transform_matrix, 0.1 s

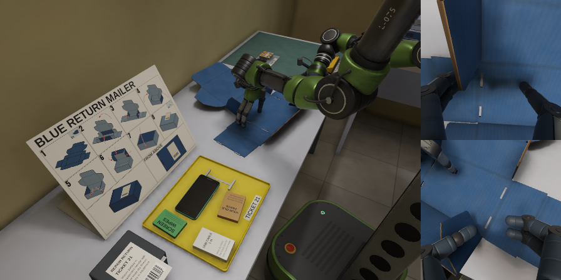R 429 -127 47, 29 34 -89, 61 -78 -10, 44, tips 0 -31 129, 12 30 130, -12 30 131. L 480 93 18, 1 1 -100, 9 -100 -1, 101, tips 0 59 145, 12 -59 146, -12 -59 146. Base. Camera -49 808 667, 54 -52 -66, -68 -73 1
right matrix: 0.736 0.611 0.291 0.429 0.516 -0.785 0.344 -0.127 0.439 -0.103 -0.893 0.047; gripper: 0.044; thumb: 0.000 -0.031 0.129; index: 0.012 0.030 0.130; middle: -0.012 0.030 0.131
left matrix: 0.996 0.089 0.009 0.480 0.089 -0.996 0.007 0.093 0.010 -0.006 -1.000 0.018; gripper: 0.101; thumb: 0.000 0.059 0.145; index: 0.012 -0.059 0.146; middle: -0.012 -0.059 0.146
base: 0.000 0.000 0.000

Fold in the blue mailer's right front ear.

right matrix: 0.732 0.612 0.298 0.393 0.539 -0.789 0.294 -0.102 0.415 -0.054 -0.908 0.037; thumb: 0.000 -0.032 0.130; index: 0.012 0.031 0.130
left matrix: 0.997 0.075 0.004 0.476 0.075 -0.997 0.014 0.094 0.005 -0.013 -1.000 0.005; gripper: 0.098; thumb: 0.000 0.058 0.146; index: 0.012 -0.057 0.146; middle: -0.012 -0.057 0.147
